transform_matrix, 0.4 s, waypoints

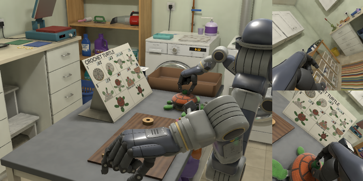R 507 -154 88, 14 5 -99, 95 26 15, 10, tips 15 30 124, 16 64 125, 6 45 62, -10 43 56, -22 42 51. L 179 679 225, 36 34 -87, -64 -59 -50, 27, tips 15 -18 124, 15 -76 125, 7 -44 74, -10 -40 66, -21 -39 60. Base. Camera -177 1064 597, 59 -73 -35, -78 -63 0
right matrix: -0.267 0.953 0.142 0.507 0.963 0.263 0.051 -0.154 0.012 0.150 -0.989 0.088; gripper: 0.010; thumb: 0.015 0.030 0.124; index: 0.016 0.064 0.125; middle: 0.006 0.045 0.062; ring: -0.010 0.043 0.056; little: -0.022 0.042 0.051
left matrix: 0.681 -0.637 0.361 0.179 -0.732 -0.591 0.339 0.679 -0.002 -0.495 -0.869 0.225; gripper: 0.027; thumb: 0.015 -0.018 0.124; index: 0.015 -0.076 0.125; middle: 0.007 -0.044 0.074; ring: -0.010 -0.040 0.066; little: -0.021 -0.039 0.060
base: 0.000 0.000 0.000

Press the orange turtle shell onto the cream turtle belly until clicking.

right matrix: -0.268 0.953 0.144 0.507 0.963 0.263 0.051 -0.154 0.011 0.152 -0.988 0.079; gripper: 0.000; thumb: 0.016 0.039 0.122; index: 0.017 0.054 0.122; middle: 0.006 0.044 0.063; little: -0.021 0.042 0.051
left index: 0.015 -0.075 0.125; little: -0.022 -0.040 0.059
